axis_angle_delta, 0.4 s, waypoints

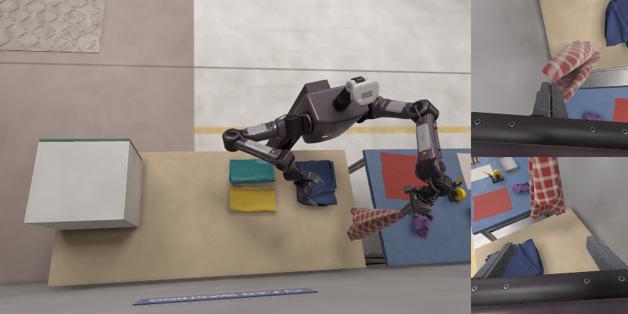R 409 -193 1356, 48 65 -60, 80 -60 -1, 109. L 604 73 1524, 29 -19 -94, -80 50 -34, 2. Base. Camera 544 -795 2686, -29 19 -94, 28 95 10

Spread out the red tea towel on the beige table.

right position: 0.6 0.0 -0.9; rotation: 0.17 -0.35 0.92 1.6; gripper: 10.3
left position: -0.3 -0.2 -0.1; rotation: 0.41 -0.08 -0.91 14.9; gripper: 0.0
base: 0.0 0.0 0.0
